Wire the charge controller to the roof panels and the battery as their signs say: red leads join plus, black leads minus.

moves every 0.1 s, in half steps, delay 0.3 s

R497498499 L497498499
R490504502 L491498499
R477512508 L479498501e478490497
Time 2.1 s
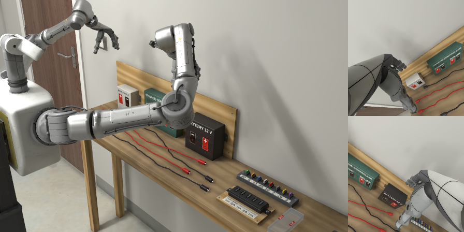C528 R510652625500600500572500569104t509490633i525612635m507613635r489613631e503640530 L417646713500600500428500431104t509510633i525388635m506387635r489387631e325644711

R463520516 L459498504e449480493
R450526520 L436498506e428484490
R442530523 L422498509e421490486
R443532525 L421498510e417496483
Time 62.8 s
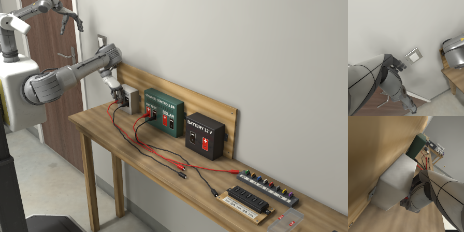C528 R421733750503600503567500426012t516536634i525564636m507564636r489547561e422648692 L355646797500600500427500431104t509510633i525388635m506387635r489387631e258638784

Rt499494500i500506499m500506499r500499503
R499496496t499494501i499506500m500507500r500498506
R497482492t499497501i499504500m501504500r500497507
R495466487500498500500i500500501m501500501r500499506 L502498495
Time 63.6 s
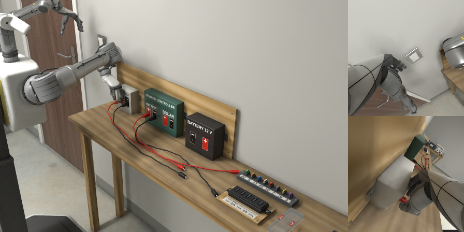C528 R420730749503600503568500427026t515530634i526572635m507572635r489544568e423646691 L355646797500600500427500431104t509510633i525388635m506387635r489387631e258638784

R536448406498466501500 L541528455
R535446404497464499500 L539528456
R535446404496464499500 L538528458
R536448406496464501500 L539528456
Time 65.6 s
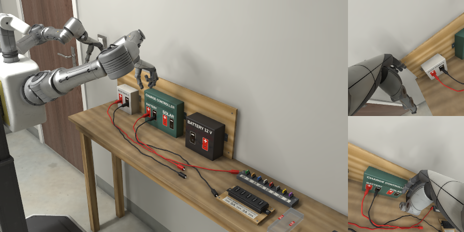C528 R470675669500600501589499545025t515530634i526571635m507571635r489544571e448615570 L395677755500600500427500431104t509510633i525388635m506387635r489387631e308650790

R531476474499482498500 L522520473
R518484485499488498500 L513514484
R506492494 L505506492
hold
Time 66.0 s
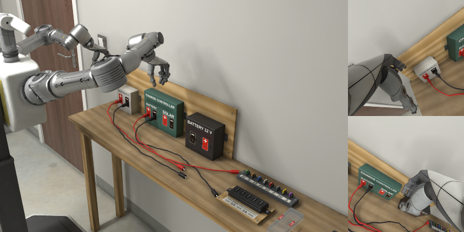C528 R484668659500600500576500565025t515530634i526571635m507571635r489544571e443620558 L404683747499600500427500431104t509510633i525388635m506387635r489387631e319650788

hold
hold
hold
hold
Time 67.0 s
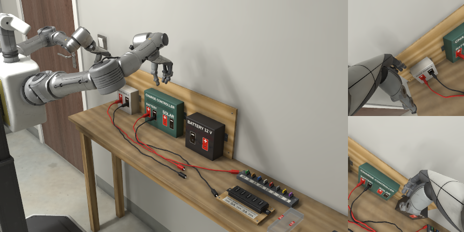C528 R486666657500600500573500569025t515530634i526571635m507571635r489544571e442621556 L406685745500600500427500431104t509510633i525388635m506387635r489387631e322651787

hold
Lr500504501
Lr499525499
Li501500500r499561478
Lr501561450
Lr502535446
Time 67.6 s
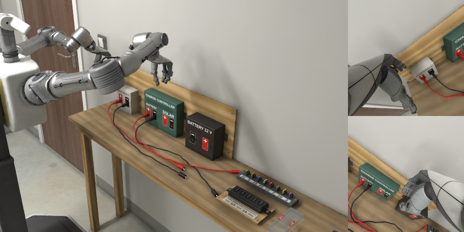C528 R486666657500600500573500569025t515530634i526571635m507571635r489544571e442621556 L406685745500600500427500431104t509510633i525388635m506387635r489388632e322651787

Lr502508466
hold
Lr500500496
hold
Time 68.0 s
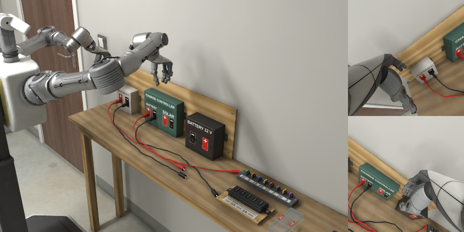C528 R486666657500600500573500569025t515530634i526571635m507571635r489544571e442621556 L406685745500600500427500431104t509510633i526388635m506387635r489457584e322651787

B499496500
B498490500
B497483500
B496477500
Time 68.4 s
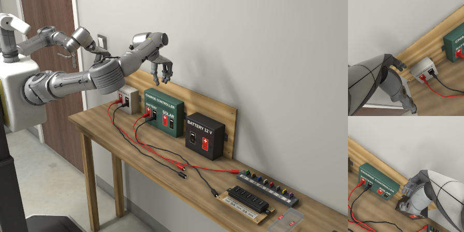C528 R486666657500600500573500569025t515530634i526571635m507571635r489544571e442621556 L406685745500600500427500431104t509510633i526388635m506387635r489457572e322651787

B494470500
B493465500
B493460500
B492455500
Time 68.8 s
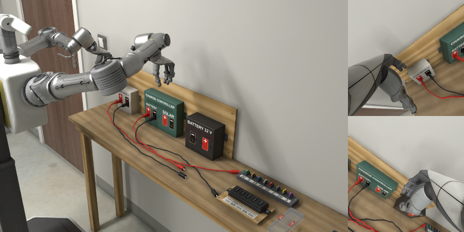C528 R489666652500600500573500569025t515530634i526571635m507571635r489544571e446621551 L409685740500600500427500431104t509510633i526388635m506387635r489457571e325651781

B490449500
B490446500
B489442500
B488439500
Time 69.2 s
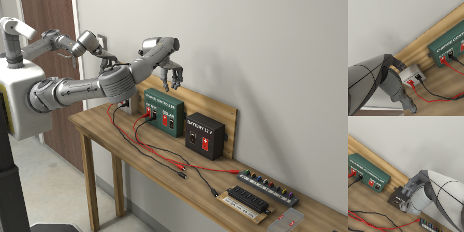C528 R499666637500600500573500569025t515530634i526571635m507571635r489544571e455621536 L419685725500600500427500431104t509510633i526388635m506387635r489457571e335651767

B488436501
B488434500
B487432500
B487432500
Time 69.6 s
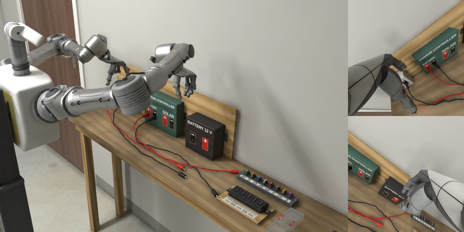C528 R512666616500600500573500569025t515530634i526571635m507571635r489544571e469621515 L432685704500600500427500431104t509510633i526388635m506387635r489457571e348651745

B487432500
B487432500
B487433500
B488435500
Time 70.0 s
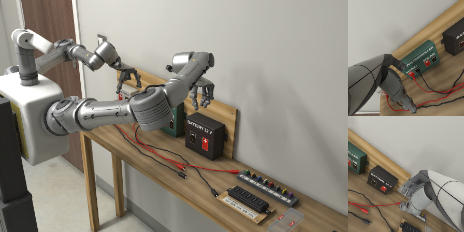C528 R529666591500600500573500569025t515530634i526571635m507571635r489544571e485621490 L448685679500600500427500431104t509510633i526388635m506387635r489457571e364651721

B488437500
B489439500
B489443500
B490447500
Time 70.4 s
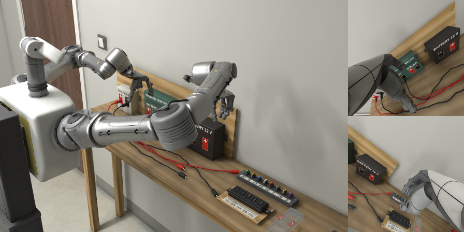C528 R545666566500600500573500569025t515530634i526571635m507571635r489544571e501621465 L464685654500600500427500431104t509510633i526388635m506387635r489457571e380651696

R494498502500500500500 B491451500
B492456500
B493462500
B493467500
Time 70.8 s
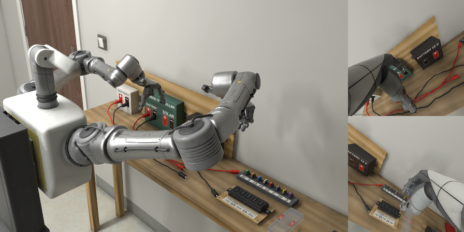C528 R558666544500600500573500569025t515530634i526571635m507571635r489544571e514621444 L478685632500600500427500431104t509510633i526388635m506387635r489457571e394651674

B494472500
B496478500
B498485500
B499492500
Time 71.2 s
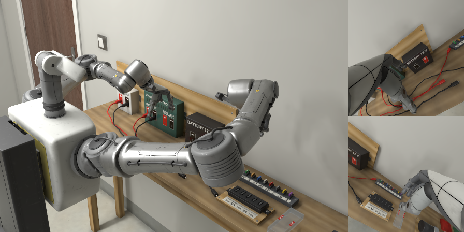C528 R568666530500600500573500569025t515530634i526571635m507571635r489544571e524621430 L488685618500600500427500431104t509510633i526388635m506387635r489457571e403651660

hold
hold
hold
hold
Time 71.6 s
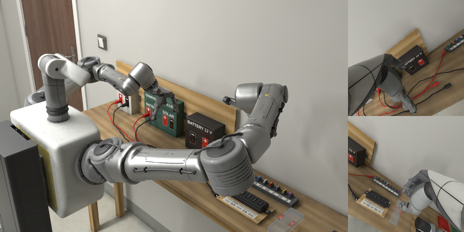C528 R572666524500600500573500569025t515530634i526571635m507571635r489544571e528621424 L492685612500600500427500431104t509510633i526388635m506387635r489457571e407651654

R501498496
R499498498
hold
hold
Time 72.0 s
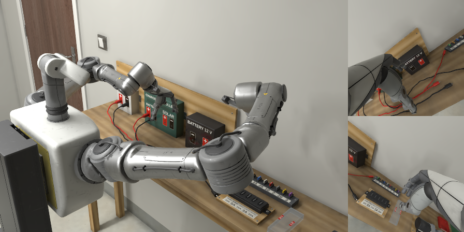C528 R571666524500600500573500569025t515530634i526571635m507571635r489544571e528621423 L491685612500600500427500431104t509510633i526388635m506387635r489457571e407651654

hold
hold
R503498490 L501510491t501495501i500503501m500503500
R508498482 L505524483499500498500t501492501i500507501m500506500
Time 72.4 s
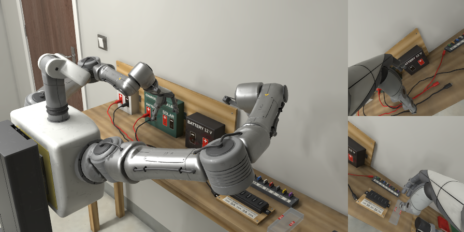C528 R572666524500600500573500569025t515530634i526571635m507571635r489544571e528621424 L491685612500600500427500431104t509510633i526388635m506387635r489457571e407651654

R513498476 L510544469499498496500t502490500i500510500m500509500
R516498473 L515562458t502490500i500510499m500510500
R513498476 L518572451501498496500t502490500i500509499m500511500
R507496485 L519578448500496494500t502490500i500509500m500511500
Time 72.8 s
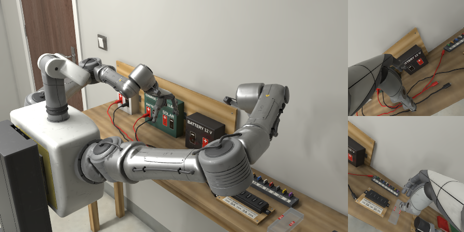C528 R573666522500600500573500569025t515530634i526571635m507571635r489544571e527622422 L492688610500600500427500431098t509505634i526392636m506391635r489457571e409653653

R502496493 L520582450t502490500i500510500m500510500
L520582456499498496500t502490500i500510500m500510500e539556473
L518578468499498496500t502490500i500510500m500510500e526552478
L518574481499498496500t502491500i500510500m500511500e517550481
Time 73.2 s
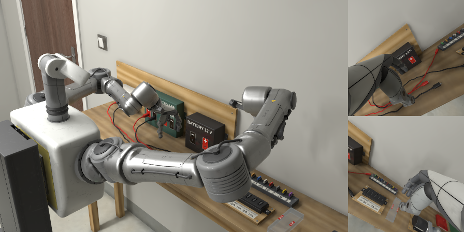C528 R576666518500600500573500569025t515530634i526571635m507571635r489544571e526623420 L497703600503600500429502430071t512492634i526405635m506405635r489457571e418665649

L517570494t501491500i500511500m500511500e507548485
L516568503t501491500i500510500m500511500e500542489
L514562510t501497500i500504500m500505500e495534493
L512554510t500498500i500503500m500503500e495530493
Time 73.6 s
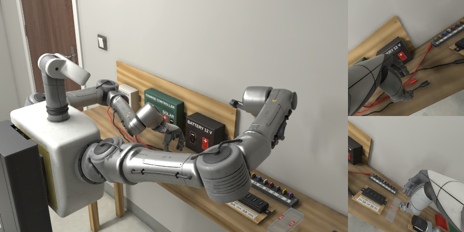C528 R576666517500600500573500569025t515530634i526571635m507571635r489544571e526624420 L502720593505600499430503428045t514479634i526418635m506418635r489457571e424676644

R496498499 L508538510i500501500e496522495
L505524507t501490498i499505499m500506498r500500498e497516497
Lt500498500i500501500m500501500r500499500e498504501
Lt500495499i500503499m500502499r500499500
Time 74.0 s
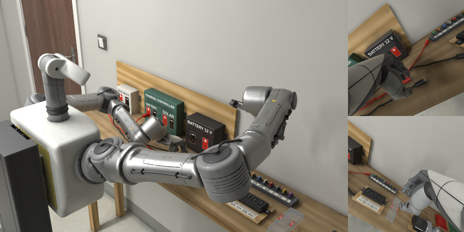C528 R576666518500600500573500569025t515530634i526571635m507571635r489544571e526623420 L505734594505600499430503428029t515473634i526427635m506427635r489457571e424684642

L496498501t499503501i500499501m500498501r500500501
hold
hold
hold
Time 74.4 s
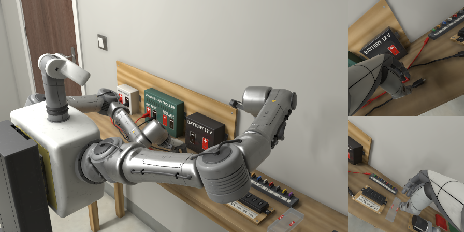C528 R576666517500600500573500569025t515530634i526571635m507571635r489544571e526624420 L506737595506600499430503428021t516468633i525430635m506430635r489456571e424685642

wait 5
L502508495499500498500
L507516489
L509520488501498497500
L509522488
L507522491
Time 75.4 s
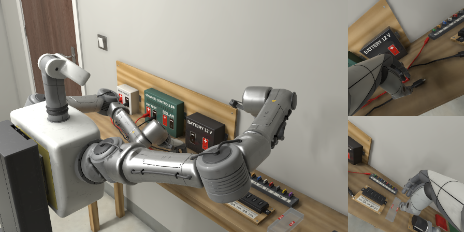C528 R576666517500600500573500569025t515530634i526571635m507571635r489544571e526624420 L507738595506600499430503428025t515470634i525429636m506429635r489456571e424686642

R496496499 L504522492
L502520493
L501514496
L499506498
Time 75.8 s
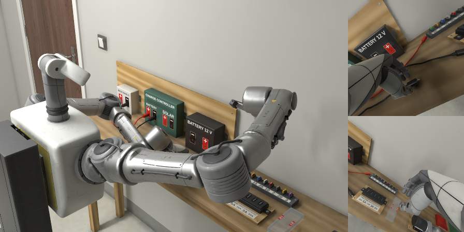C528 R576666517500600500573500569025t515530634i526571635m507571635r489544571e526624420 L509743592507600499431504428025t515470634i525429636m506429635r489456571e426690639

L499502498
hold
hold
hold
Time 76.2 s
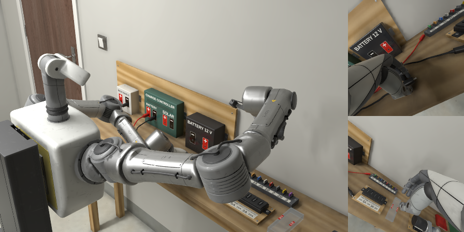C528 R576666517500600500573500569025t515530634i526571635m507571635r489544571e526624420 L510746592507600499431504428025t515470634i525429636m506429635r489456571e426692638

L497500499500502500500t501497500i500505500m500503500
L497498499t501495500i500506500m500505500
L497498499i500507499m500505500
L497498499500500500500t501496500i500507499m500505500
Lt501496500i500506500m500505500
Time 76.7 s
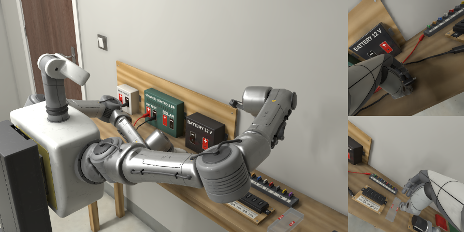C528 R576666517500600500573500569025t515530634i526571635m507571635r489544571e526624420 L510746591507600499430504428021t515469634i525432636m506431635r489456571e426692638

Lt500501500i500501500m500501500
Lt501490497i499504498m500504498r500500499
Lt502479492i498509496m500509495r500500497
Lt503471489i498513495m500512494r500500497
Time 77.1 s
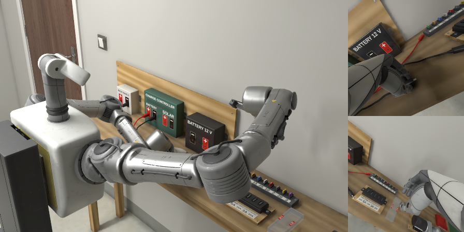C528 R576666517500600500573500569025t515530634i526571635m507571635r489544571e526624420 L510746591506600499430504428013t516466635i526437636m506436636r489456571e426692638

Lt503473490i498513495m499512494r500500497
Lt503473490i497514495m499513494r500500497
Lt503474490r500500497
L496496501t503474489i497514494r500500497
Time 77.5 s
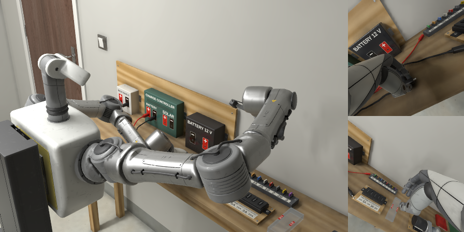C528 R576666517500600500573500569025t515530634i526571635m507571635r489544571e526624419 L510746591506600499430504429010t516464634i526438635m507436635r489456568e426692638

L496482501t503474489r500499497e503486503
L495468504500498500500t503474489r500499497e505476507
L491454516500492500500t503474490r500499497
L484450533500484500500t503474490r500499498
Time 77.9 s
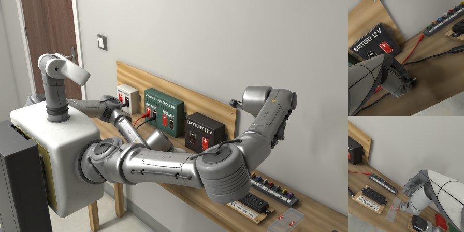C528 R576666517500600500573500569025t515530634i526571635m507571635r489544571e526624419 L510746591506600499430503428010t516463634i525437635m507436635r489456565e426692638

L476456551498476501500t503474490r500499498
L471468566498468501500t503474490r500498499
L469474573500464500500t503474490e473488520
L470476575500464500500t503474490e476486517
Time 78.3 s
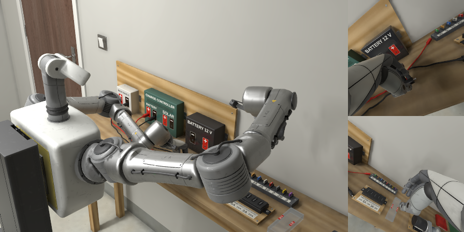C528 R576666517500600500573500569025t515530634i526571635m507571635r489544571e526623419 L508736596507600499436503423010t516463634i525437635m507436635r489455561e426687640

L470476575500464500500t503474490e475478520
R497498499 L467480574500462500500t503474490e478456523
L467482574500462500500t503474490e481438524
L470484575500464500500t503474490e484432521
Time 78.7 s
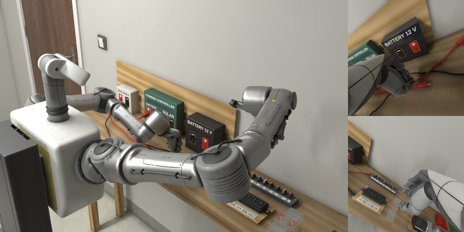C528 R576666517500600500573500569025t515530634i526571635m507571635r489544571e526624419 L502731612507600499458502409010t516463634i525437635m507436635r489453560e419684645

L470488575500464500500t503474490e483444517
L470492575498464501500t502474490e480462514
L470494575498464501500t502474490e483466511
L469498573500464500500t502474490e482472509
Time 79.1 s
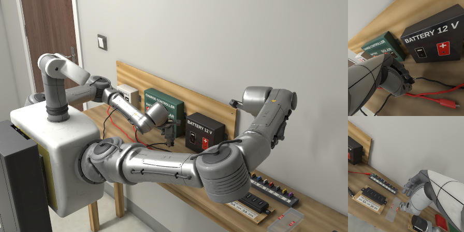C528 R576666517500600500573500569025t515530634i526571635m507571635r489544571e526624419 L496728628507600501485502401010t516463634i525437635m507436635r489453560e414673650

L467500574500464500500t502474490e484482508
Re502498506 L467504574500464500500t502474490
L469504573500464500500t502474490
L472502570499466498500t502474490
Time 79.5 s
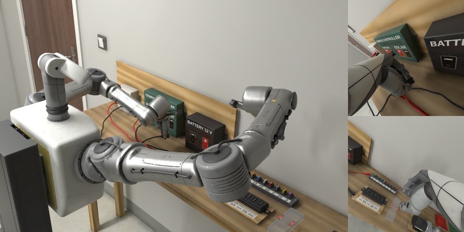C528 R576665517500600500573500569025t515530634i526571635m507571635r489544571e526623419 L490727644507600502512501401010t516463634i525437635m507437635r489453560e409665653

L473506559500470500500t502474490
L479502548500476500500t502474490
L486502533500484500500t502474490
L490500521502490499500t502474490
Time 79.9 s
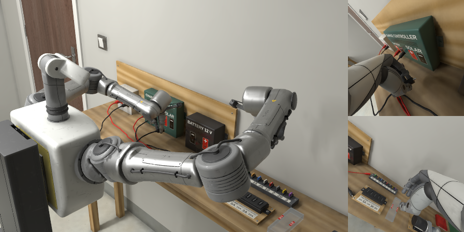C528 R576666517500600500573500569025t515530634i526571635m507571635r489544571e525623419 L484729660507600502538500407010t516463634i525437635m507437635r489453560e404664654

L493498509t502474490
L495498504500498500500t502474490
Lt502474490
Lt502474490
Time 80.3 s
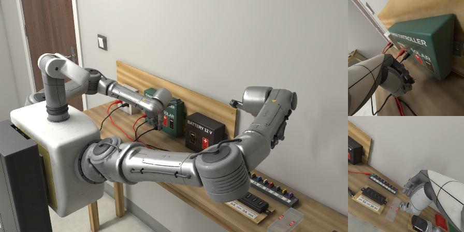C528 R576666517500600500573500569025t515530634i526571635m507571635r489544571e525623419 L482729666507600503548500412010t516463634i525437635m507437635r489453560e403665655

Lt502474490
Lt502474490
Lt502474490
L503500501500496500500t502474490
L508504504500490500500t502474490
L517508506499482503500t502474490
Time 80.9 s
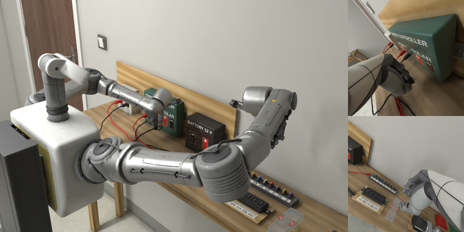C528 R576666517500600500573500569025t515530634i526571635m507571635r489544571e525623419 L481729667507600503548500412010t516463634i525437635m507437635r489453560e403665655

L524510513499474503500t502474490e551498481
L526508514501472502500t502474490e558486479
L524506513500474500500t502474490e552494479
L519504510500480500500t502474490
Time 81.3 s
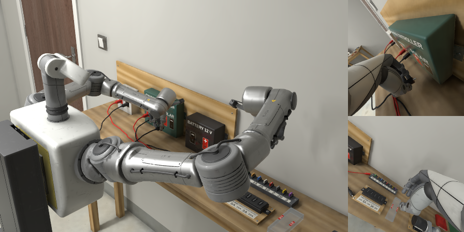C528 R576666517500600500573500569025t515530634i526571635m507571635r489544571e525623419 L484731668505600503557500418010t516463634i525438635m507437635r489453560e407667653

L512504510500486500500t502474490
L510502511500492500500t502474490
L513500512t502474490
L511498513t502474490
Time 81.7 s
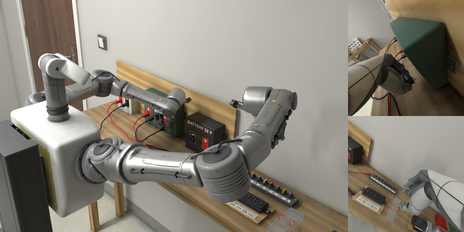C528 R576666517500600500573500569025t515530634i526571635m507571635r489544571e525623419 L490733670504600504570500429010t516463634i525438635m507436635r489453560e418665649

L510498511502500499500t502474490
L508498510t502474490
L507498508t502474490
Lt502474490
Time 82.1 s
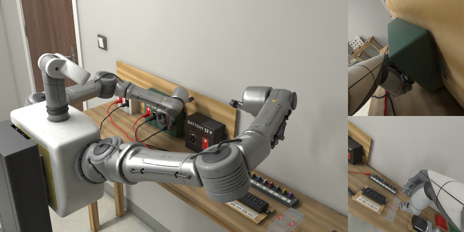C528 R576666517500600500573500569025t515530634i526571635m507571635r489544571e525623419 L493733673503600503572500430010t516463634i525438635m507436635r489453560e422666647

L501496504t502474490
L501498504t502474490
Lt502474490
Lt503468486i498517493m498515492r500501500
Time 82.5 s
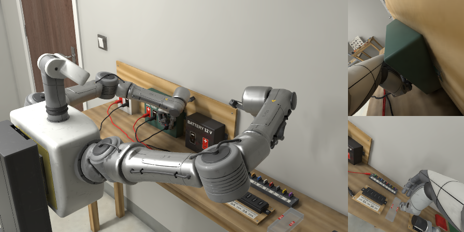C528 R576666517500600500573500569025t515530634i526571635m507571635r489544571e525623419 L494733674503600504572500431010t516463634i525437635m507437635r489453560e424667646

L507498508t506454474i496525488m498523487
L514498514t507452471i495526487m499524486
L517496517t507451470i495526487
L516498520t508451470i496527487m499524486
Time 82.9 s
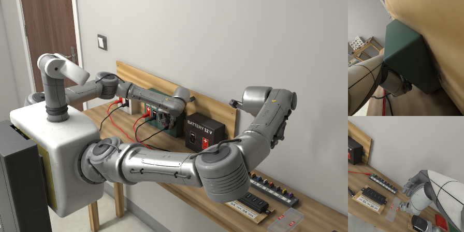C528 R576666517500600500573500569025t515530634i526571635m507571635r489544571e525623419 L494733674503600504572501431010t516463634i526438635m506437635r489453560e424667646

Lt507451470
L511496513t507451470
L504498505t507451469
L495498498t507451469
